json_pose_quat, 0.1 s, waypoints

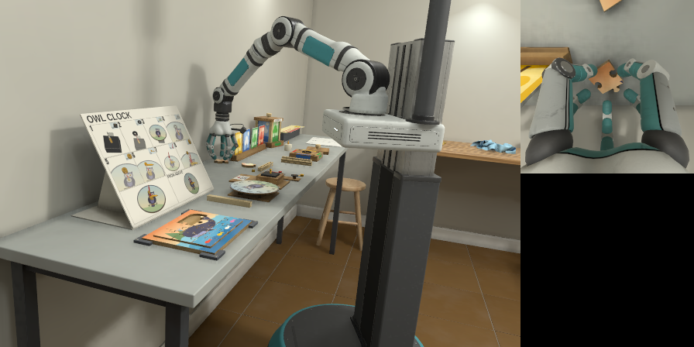R 526 -450 32, 0 0 -100, 97 25 0, 59, tips 0 -38 146, 36 -11 147, 22 30 147, -22 30 147, -36 -12 146. Base. Camera 438 1345 388, -5 -97 -23, -100 3 6
{"arm": {"position": [0.526, -0.450, 0.032], "rotation": [0.001, -0.611, -0.792, -0.001], "gripper": 0.059, "thumb": [0.000, -0.038, 0.146], "index": [0.036, -0.011, 0.147], "middle": [0.022, 0.030, 0.147], "ring": [-0.022, 0.030, 0.147], "little": [-0.036, -0.012, 0.146]}, "base": [0.000, 0.000, 0.000]}

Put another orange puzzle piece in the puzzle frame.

{"arm": {"position": [0.522, -0.450, 0.022], "rotation": [-0.001, -0.611, -0.792, 0.002], "ring": [-0.023, 0.030, 0.147], "little": [-0.036, -0.011, 0.146]}, "base": [-0.001, 0.000, 0.000]}
